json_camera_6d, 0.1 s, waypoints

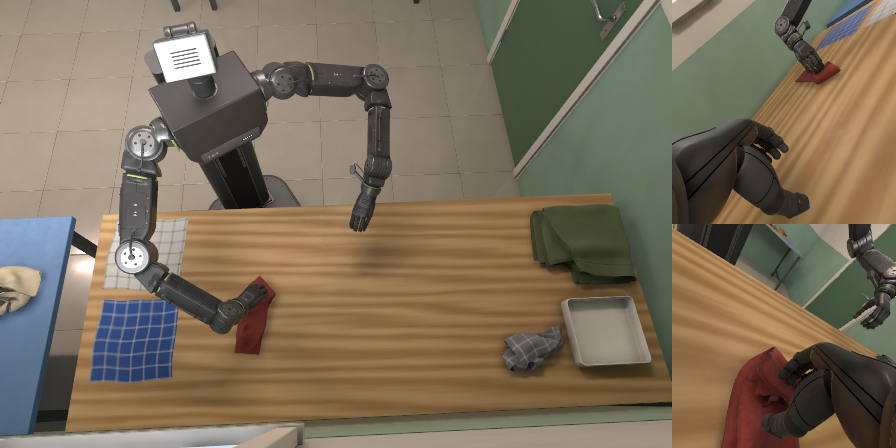R -271 245 1411, 2 35 94, 54 -79 29, 44, tips 12 11 105, 18 68 105, 4 68 105, -11 69 102, -23 70 92. L 71 -16 1429, -6 50 87, 38 -79 48, 52, tips 12 -7 105, 18 -71 105, 3 -72 105, -11 -72 102, -23 -72 92. Base. Camera 2217, 0 -38 -92
{"right": {"position": [-0.271, 0.245, 1.411], "rotation": [-0.840, -0.502, 0.206, 0.542, -0.790, 0.287], "gripper": 0.044, "thumb": [0.012, 0.011, 0.105], "index": [0.018, 0.068, 0.105], "middle": [0.004, 0.068, 0.105], "ring": [-0.011, 0.069, 0.102], "little": [-0.023, 0.070, 0.092]}, "left": {"position": [0.071, -0.016, 1.429], "rotation": [-0.923, -0.356, 0.143, 0.379, -0.792, 0.479], "gripper": 0.052, "thumb": [0.012, -0.007, 0.105], "index": [0.018, -0.071, 0.105], "middle": [0.003, -0.072, 0.105], "ring": [-0.011, -0.072, 0.102], "little": [-0.023, -0.072, 0.092]}, "base": [0.000, 0.000, 0.000]}

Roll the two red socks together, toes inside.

{"right": {"position": [-0.273, 0.237, 1.391], "rotation": [-0.832, -0.513, 0.212, 0.555, -0.750, 0.359], "gripper": 0.046, "thumb": [0.013, 0.010, 0.105], "index": [0.018, 0.069, 0.105], "middle": [0.004, 0.069, 0.105], "ring": [-0.011, 0.068, 0.102], "little": [-0.023, 0.071, 0.092]}, "left": {"position": [0.071, -0.016, 1.429], "rotation": [-0.923, -0.356, 0.143, 0.379, -0.791, 0.479], "gripper": 0.052, "thumb": [0.013, -0.008, 0.105], "index": [0.018, -0.071, 0.105], "middle": [0.003, -0.072, 0.105], "ring": [-0.011, -0.072, 0.102], "little": [-0.023, -0.075, 0.091]}, "base": [0.000, 0.000, 0.000]}
